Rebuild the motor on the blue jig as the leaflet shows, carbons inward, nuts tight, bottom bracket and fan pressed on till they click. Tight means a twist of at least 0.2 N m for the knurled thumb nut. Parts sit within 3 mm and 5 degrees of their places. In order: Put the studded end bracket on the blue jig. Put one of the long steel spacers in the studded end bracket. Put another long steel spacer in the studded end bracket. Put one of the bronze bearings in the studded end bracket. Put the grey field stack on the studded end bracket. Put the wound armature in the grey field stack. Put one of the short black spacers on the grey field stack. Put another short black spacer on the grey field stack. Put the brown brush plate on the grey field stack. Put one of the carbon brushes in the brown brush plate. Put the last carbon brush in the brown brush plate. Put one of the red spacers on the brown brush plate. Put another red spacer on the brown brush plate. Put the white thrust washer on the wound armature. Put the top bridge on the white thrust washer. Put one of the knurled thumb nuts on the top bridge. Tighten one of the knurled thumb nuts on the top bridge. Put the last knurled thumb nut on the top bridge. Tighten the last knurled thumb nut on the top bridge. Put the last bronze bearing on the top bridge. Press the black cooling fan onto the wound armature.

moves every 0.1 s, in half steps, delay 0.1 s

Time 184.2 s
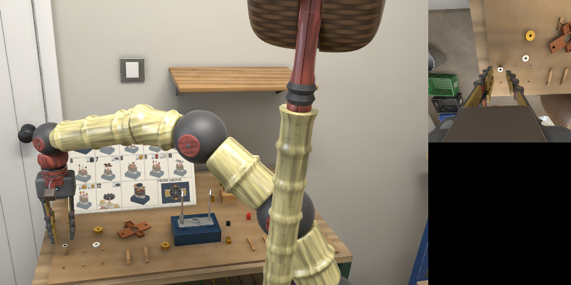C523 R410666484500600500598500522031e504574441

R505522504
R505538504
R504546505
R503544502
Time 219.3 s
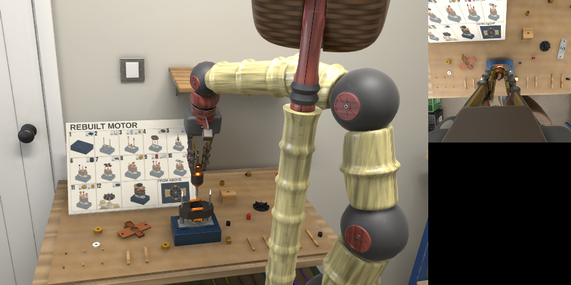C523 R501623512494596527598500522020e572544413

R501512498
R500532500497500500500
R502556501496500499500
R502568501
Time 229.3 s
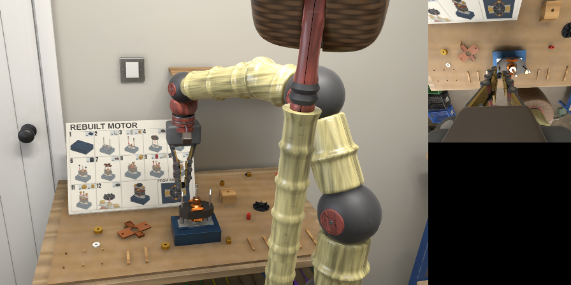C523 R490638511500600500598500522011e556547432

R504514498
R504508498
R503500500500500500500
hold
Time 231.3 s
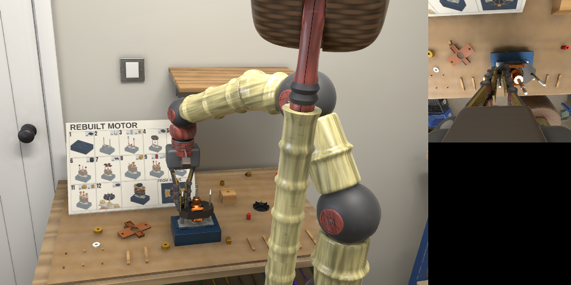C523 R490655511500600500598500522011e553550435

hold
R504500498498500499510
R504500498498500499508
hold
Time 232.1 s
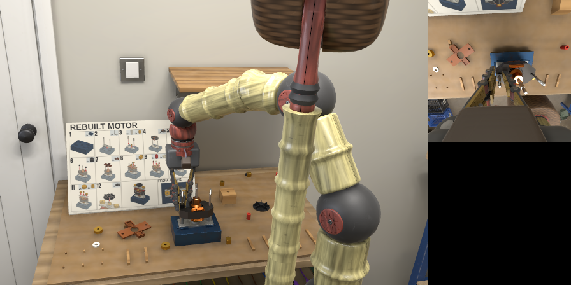C523 R490655511501600500598499522019e553550436

R502472497
R503444500
R503416500
R504410501
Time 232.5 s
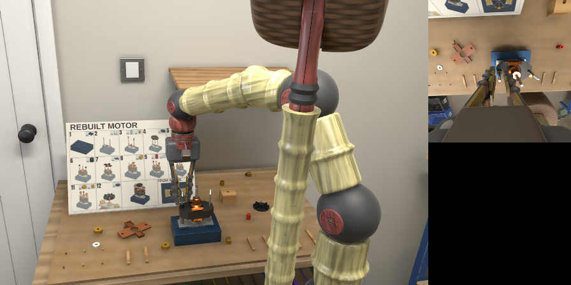C523 R490647511501600500598499522019e554549434

R508424499
R519444502500500500512
R535458503
R562466507
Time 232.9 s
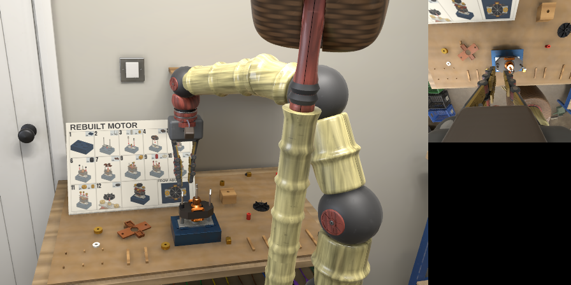C523 R493633511501600500598500522019e557547431

R594472508
R616490509
R624512508
R624534508
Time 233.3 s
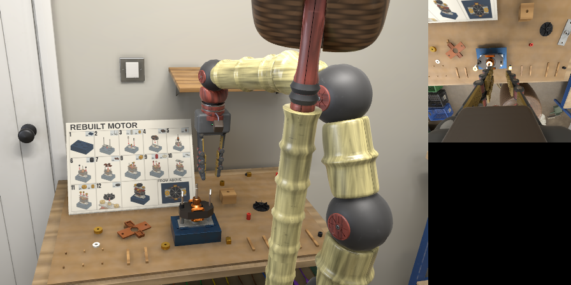C523 R513629513500600500598500522031e565545425

R620548507
R615556506
R615560506501500498500
R616562504
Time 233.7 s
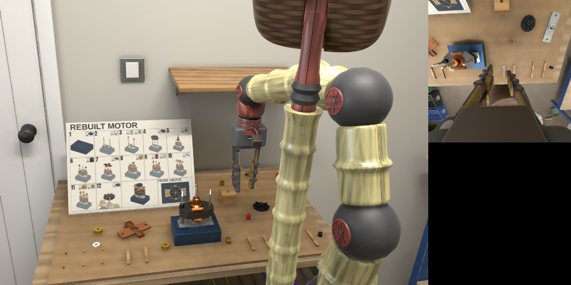C523 R538640514499600500598501522031e571544419

R616562504
R616558504
R618556506
R619554504501500498500
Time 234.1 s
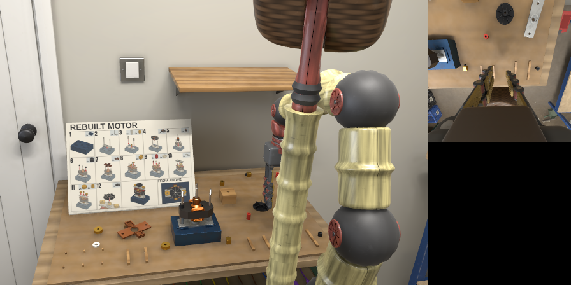C523 R566655515499600500598501522031e574545419

R619554504
R615552506
R607550507
R588542506
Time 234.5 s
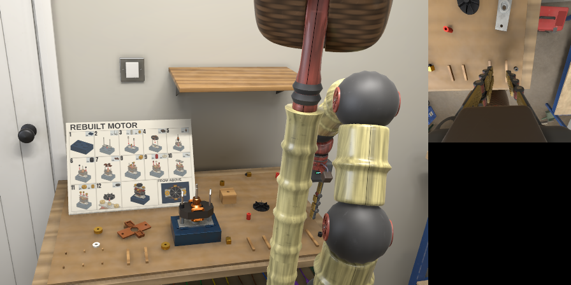C523 R588665515498600500598502522031e576547423

R562530504
R536516502
hold
R501500498
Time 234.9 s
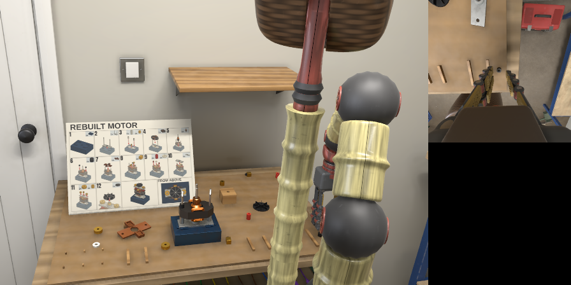C523 R599671516499600500598501521031e579548429

hold
hold
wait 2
R498498496
hold
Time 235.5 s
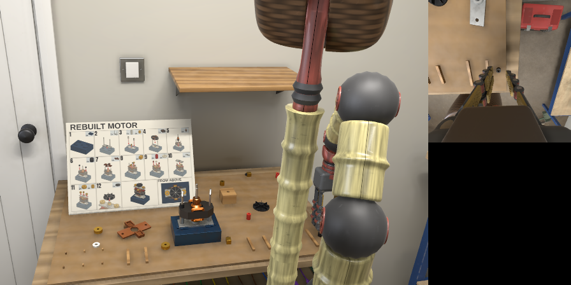C523 R599671516500600500598500522031e579548429

hold
R498496499
hold
R498500499500500500492
R498512499
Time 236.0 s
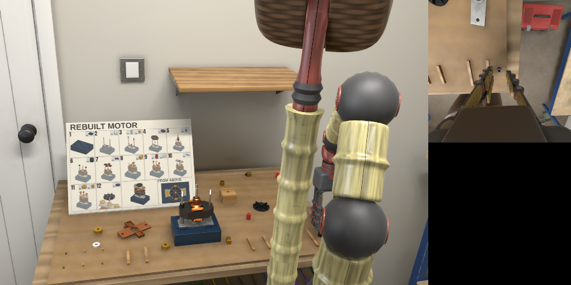C523 R599671516500600500598500522031e578548429

R497524500
R497532500
R498534499
R500526497
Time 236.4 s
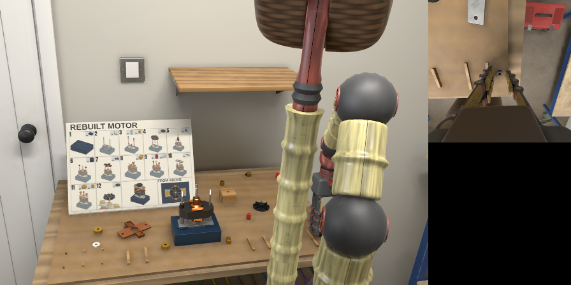C523 R598677517500600500598500522027e579549432

R500516497
R500508497
hold
hold
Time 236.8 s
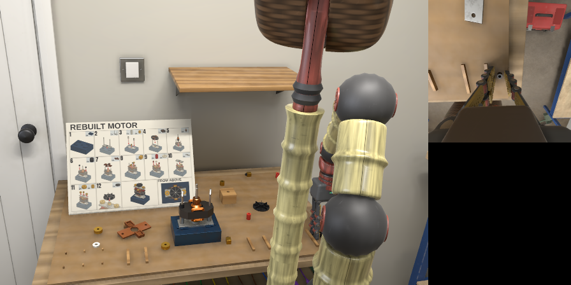C523 R598680517500600500598500522023e579550434

R500502497
R500500497500500500490
R500500497500500500490
R500500497500500500490
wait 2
R500500497500500500490
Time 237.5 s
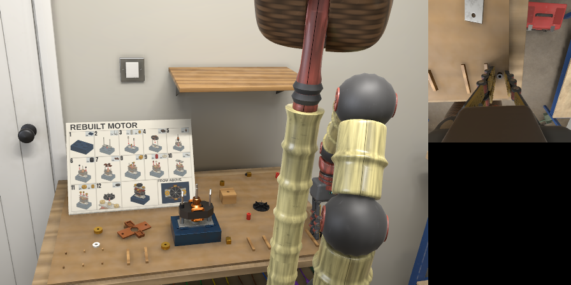C523 R598680517500600500598500522020e579550434

R500498497500500500493
hold
hold
hold
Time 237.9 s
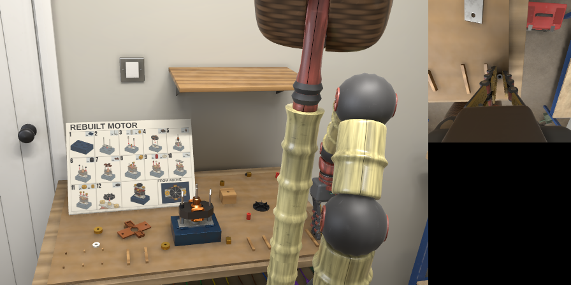C523 R598680517500600500598500522013e579550434

hold
hold
R500496497
R495482496
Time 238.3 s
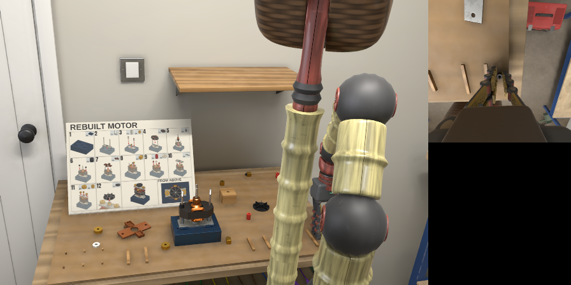C523 R598680517500600500598500522012e579550434

R487466498
R462454497
R435450497
R408444496
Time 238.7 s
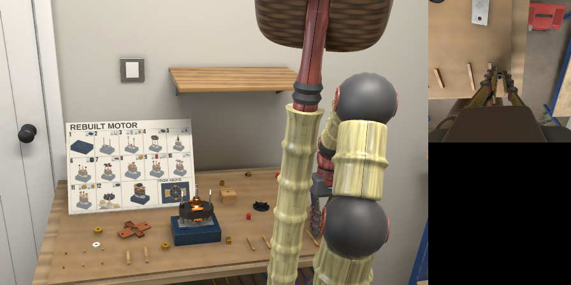C523 R595675516500600500598500522012e578549430

R390442493
R383440493
R382440494
R384442496
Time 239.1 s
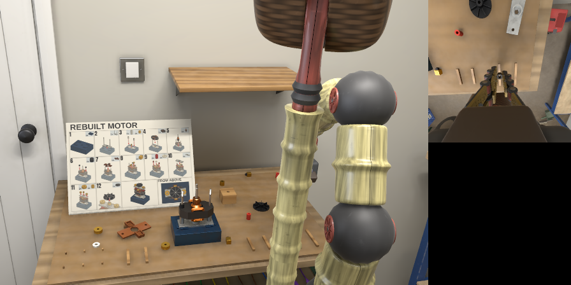C523 R569661516501600500598499522012e573546421

R382442497
R382442497
R384440498
R384442498
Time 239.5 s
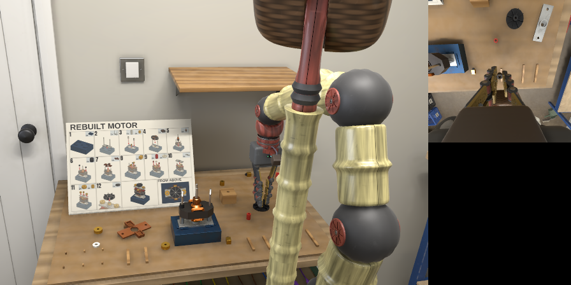C523 R547651516501600500598499522012e571545421

R383442500
R388448499
R400452500
R426464499
